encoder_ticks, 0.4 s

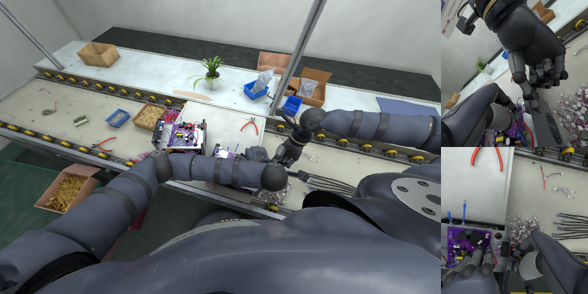R joints 62 83 -90 127 91 -68 101, 288 -253 200, -43 72 -55, 24 -49 -84, 0, tips 11 43 121, 20 50 126, 6 44 68, -10 42 60, -21 40 55. L joints 52 -16 -98 98 12 -104 86, 322 -203 183, 11 8 -99, -95 30 -8, 0, tips 13 -42 124, 17 -50 125, 6 -45 63, -11 -43 56, -22 -42 51. Torso joints 760. Base. Head -13 60. Camera 115 -16 730, 49 -11 -86, -23 -97 0
2753,2987,1024,3487,3084,1278,3196,0,11,43,121,20,50,126,6,44,68,-10,42,60,-21,40,55,2638,1871,931,3158,2181,860,3024,0,13,-42,124,17,-50,125,6,-45,63,-11,-43,56,-22,-42,51,760,0,0,2048,1899,2727

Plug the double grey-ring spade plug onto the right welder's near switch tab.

2753,2981,1025,3487,3083,1281,3200,0,13,44,122,19,51,126,6,44,67,-10,42,60,-21,40,54,2674,1858,905,3158,2224,869,3067,0,19,-69,111,23,-22,110,6,-46,63,-11,-43,56,-22,-42,51,760,0,0,2048,1899,2726
